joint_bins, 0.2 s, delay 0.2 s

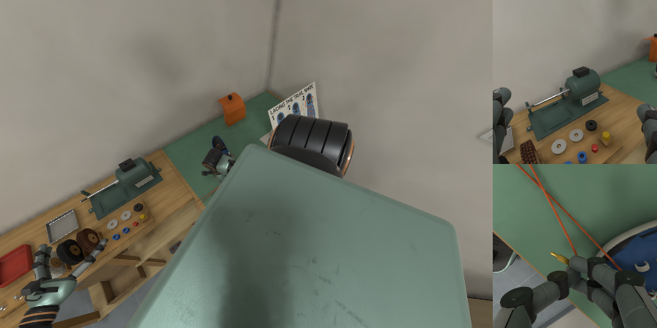R joints -10 17 101 9 -91 59, 363 -353 886, 0 -13 -99, 56 -82 11, 0, tips 0 -3 143, 12 3 145, -12 2 145. L joints 5 12 87 86 -53 -1, 588 134 1075, 62 -76 -19, -78 -59 -20, 126, tips 0 75 145, 12 -74 147, -12 -74 147. Torso joints 901. Base. Head -62 57. Camera 85 -62 1649, 25 -48 -84, -89 -46 0

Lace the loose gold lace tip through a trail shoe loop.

128 135 121 108 123 155 0 128 128 128 128 128 128 128 128 128 128 128 128 128 128 128 255 128 128 128 128 128 128 128 128 128 128 128 128 128 128 128
